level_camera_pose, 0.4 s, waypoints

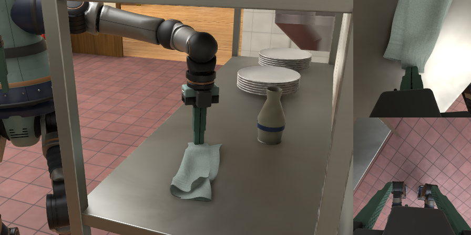R -413 259 787, 0 100 0, -98 0 -20, 80. L 54 418 864, -1 100 0, -98 -1 -21, 0. Camera 432, 0 38 92, 100 0 0
R397565447500600500402500480080 L513604466499600500402499479000

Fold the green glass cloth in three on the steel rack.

L513601466499600500402499479005
